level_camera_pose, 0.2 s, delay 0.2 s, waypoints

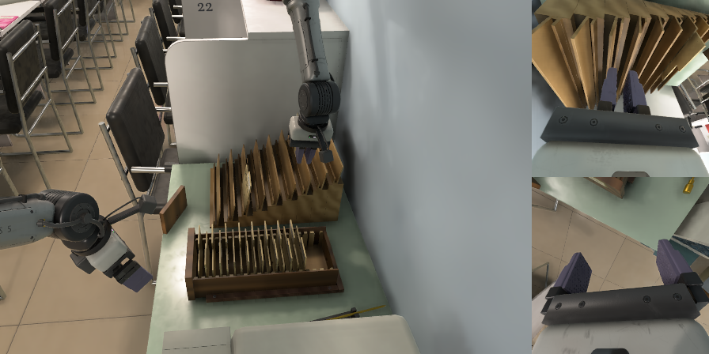R -243 582 496, 29 92 26, 66 0 -75, 94. L 102 583 847, -11 98 16, -99 -10 -9, 14. Base. Camera 780, 1 61 79, 100 -1 0
R439646374529592526566500425094 L526646462489598516401490491014 B500500500

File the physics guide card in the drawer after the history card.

L526641487488598517401490491014
